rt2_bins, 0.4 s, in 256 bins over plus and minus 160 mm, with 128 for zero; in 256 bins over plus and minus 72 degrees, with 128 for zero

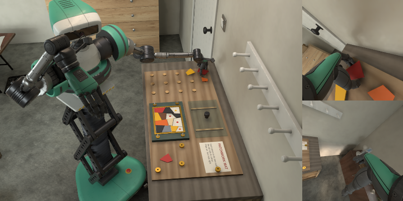R 508 -305 640, 0 0 -100, 100 0 0, 96, tips 15 -12 123, 21 106 124, 4 106 125, -13 107 122, -28 104 102. L 233 800 28, -1 0 -100, 24 -97 -1, 56, tips 15 -11 125, 24 -83 125, 6 -82 125, -10 -40 66, -21 -39 59. Base. Camera 1184 -723 1319, -52 54 -66, 74 67 -4

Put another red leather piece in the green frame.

0 128 128 128 128 128 128 0 128 128 128 128 128 128 128 128 128 128 128 128 128 128 128 128 128 128 128 128 128 132 128 124 128 128 132 128 128 132 128 128 128 128 128 128 128 128 128 128
